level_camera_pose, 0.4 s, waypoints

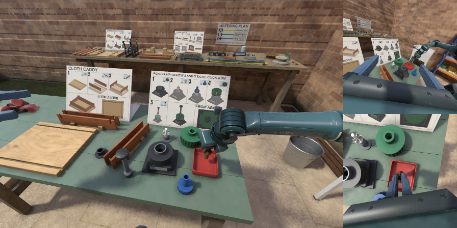R 143 428 377, -8 91 40, 98 -1 20, 10. L -399 197 320, 89 7 46, 46 -2 -89, 110. Base. Camera 1339, 0 59 81, 100 0 0
R536607344492591540598499520010 L400549330589507546546498411110 B500500500

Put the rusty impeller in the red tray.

R536615344492591540598499520000
